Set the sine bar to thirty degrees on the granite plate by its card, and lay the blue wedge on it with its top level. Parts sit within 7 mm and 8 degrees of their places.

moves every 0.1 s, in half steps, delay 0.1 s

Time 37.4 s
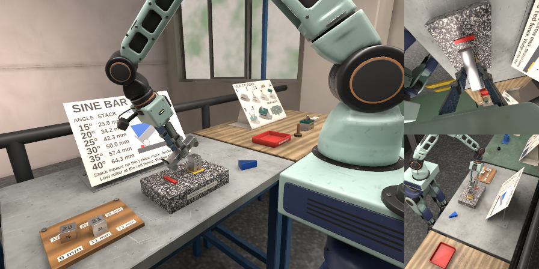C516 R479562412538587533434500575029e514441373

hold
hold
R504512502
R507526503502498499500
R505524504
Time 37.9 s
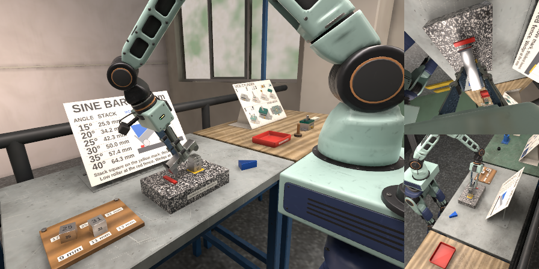C516 R479565412537587533434500575029e513442373

R500514500
R499506498
hold
hold
R500502500500500500522
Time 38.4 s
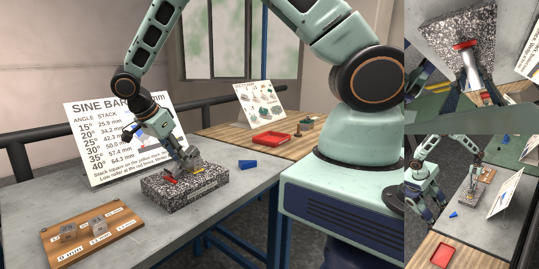C516 R480568412537587534433500574029e512443373

hold
hold
hold
hold
hold
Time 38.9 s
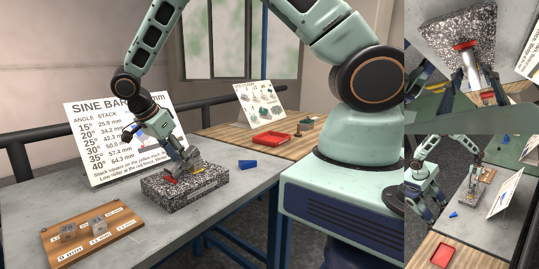C516 R480568412537587534433500574052e512443373

R500482500
R500450497
R507420503
R518406512
R533414523498518497536
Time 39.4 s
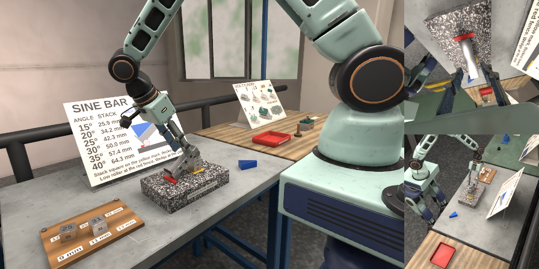C516 R481553413537587534433500574052e521435371

R546444531496548491500
R552476539494572485500
R561496545493584483500
R570512551493588483500
R578526555493588483500
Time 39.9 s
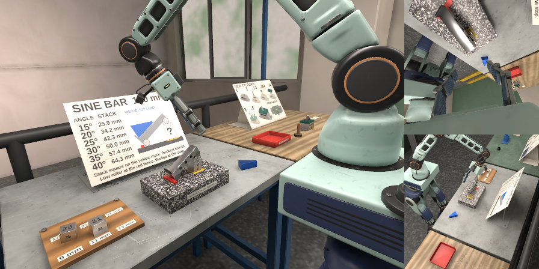C516 R497545424557582497493509599088e519442384

R580536559493584483500
R581540560493582483500
R581540560494582485500
R580542561494582485500
R579542560495580486500
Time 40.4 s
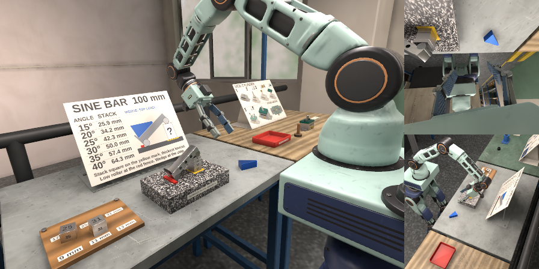C516 R519556440546571447568510573088e522460411

R579542560494582485500
R571546555495578486500
R563560548496570488500
R546566534498550490500
R525566519499522496500
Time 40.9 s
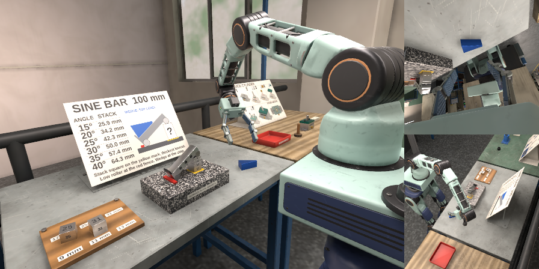C516 R537571454510564424599501514088e539480432

R509550509
hold
R500504500
hold
hold
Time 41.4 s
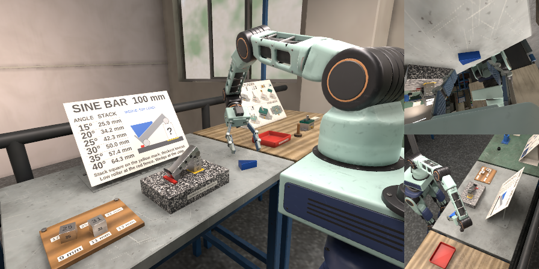C516 R538577455509564424599500512088e540485434

R500520497
R503538493
R501540492
R501534492502500499500
R501530492
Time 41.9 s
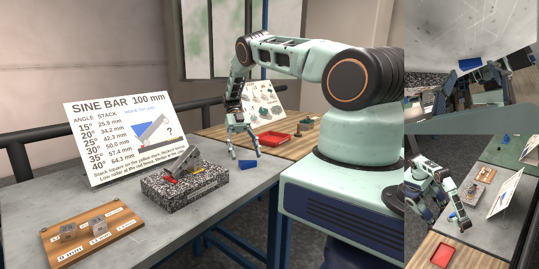C516 R539585453509564424599500512088e539489435

R501526492
R501514494
hold
hold
R500500500500500500460
R500500500500500500460
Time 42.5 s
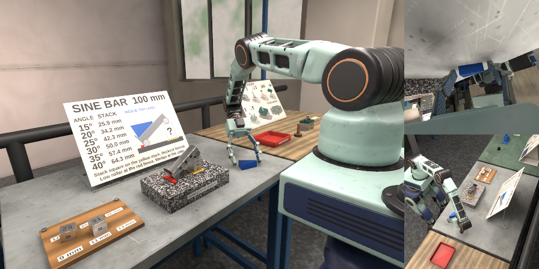C516 R539588452509565424599500512088e539490435

R500500500500500500460
R500500500500500500460
R500500500500500500460
R500500500500500500490
R500500500500500500490
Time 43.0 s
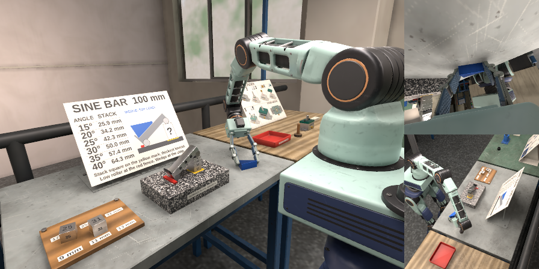C516 R539588452509565424599500512065e539490435

R500500500500500500490
Re513498505
Re522494507
R500482500e524480503
R496452498e518458495
R489422491
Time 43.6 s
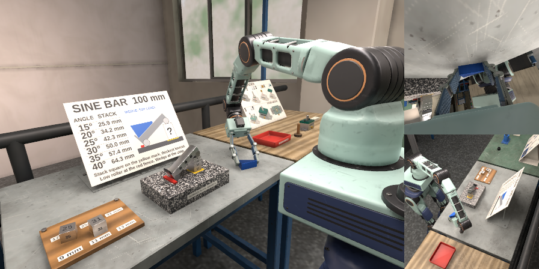C516 R539586452510565424599500512065e543485435

R480408482
R467410474512492504500
R457420467534482510500
R446428457552476515500
R437438452556476517500
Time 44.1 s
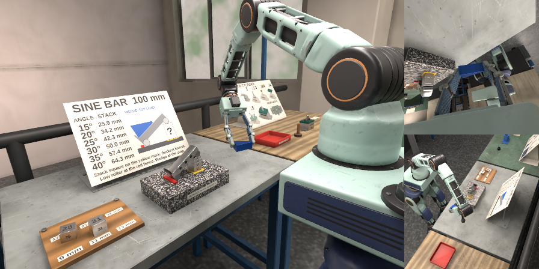C516 R530563445512578438598502521065e540452416

R430446449555474515500
R429452447552476515500
R427454444550476516500
R428454443550476516500
R428454446552476515500
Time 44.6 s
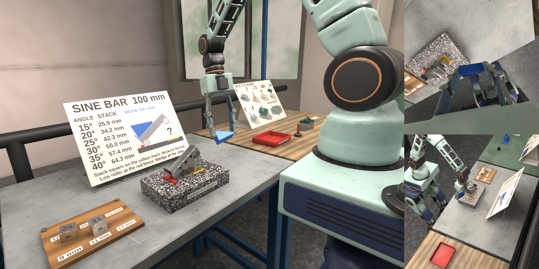C516 R511550431507599489590498544065e547425378

R426456447555474515500
R431462451553476516500
R440472456549478514500
R446482462546478514500
R450490467544480513500
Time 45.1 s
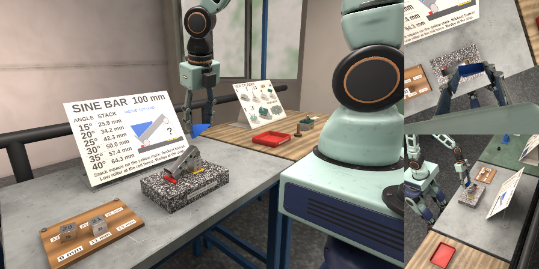C516 R493540418491592538579483559065e559419358

R453498467541482513500
R455506468539482514500
R454528469530486511500
R455558468
R467572477501498502500
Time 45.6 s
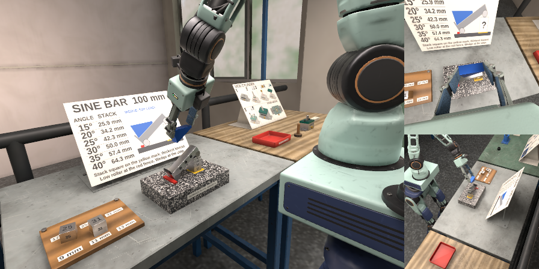C516 R480544408475573563571470563065e545422357

R482568488
R496542498
R501516502
hold
hold
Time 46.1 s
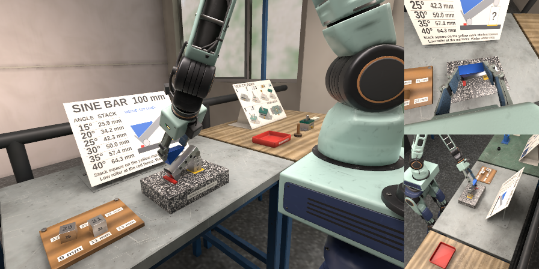C516 R477556406474573563571470564065e534426359

R500502500
R504514499501502502500
R506526498
R505526497
R503516498
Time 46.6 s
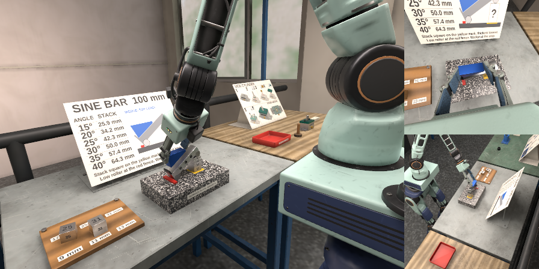C516 R478560406474573564572470563065e529428360

R502512499
R500510500498500501500
R500506500
hold
hold
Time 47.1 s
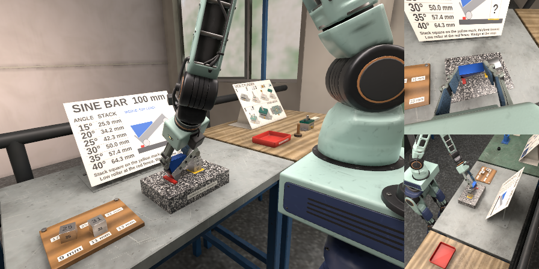C516 R478563406474573563572471563065e527429360

hold
R500500500500500500512
hold
hold
hold
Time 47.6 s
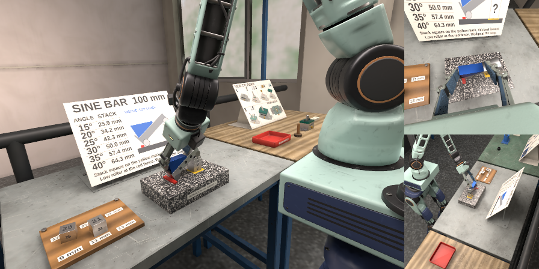C516 R478563406474573563572471563077e527429360

hold
Re501502512
Re504502524
Re503504529
Re503504529
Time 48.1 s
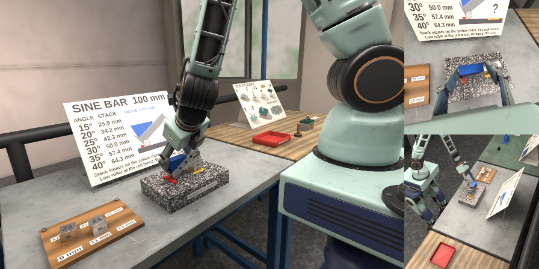C516 R478563406474573563572471563077e528430365

Re502504528
R498484494
R498462487
R499442481
R500432486
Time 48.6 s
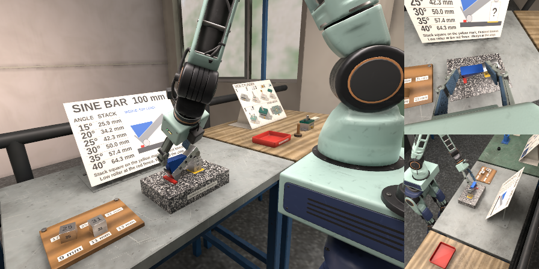C516 R478555403474573563572471563077e536426364

R499422491
R500412493
R501420494
R499438496
R499464498
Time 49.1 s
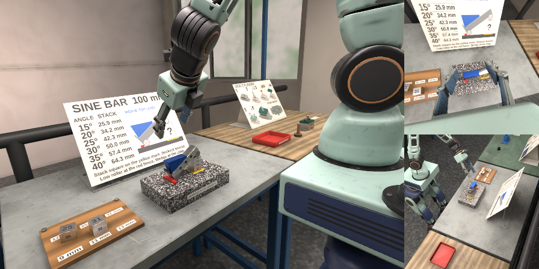C516 R478535401473573563572472564077e556419356

hold
R498498501
hold
hold
hold
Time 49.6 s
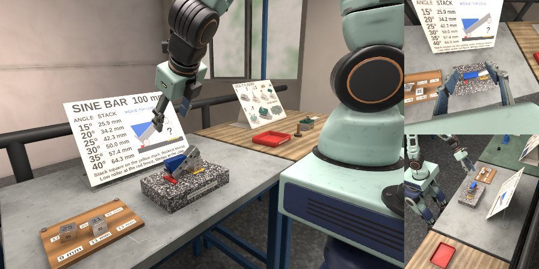C516 R477533401473573563572471564077e558419355

hold
hold
hold
hold
hold
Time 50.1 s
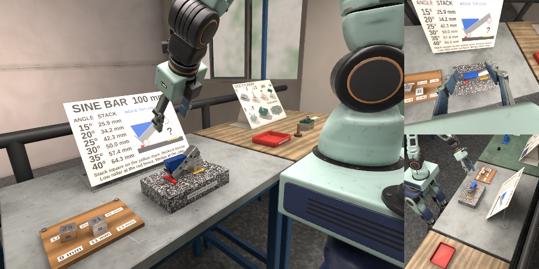C516 R477533401473573563572471563077e558419355

done
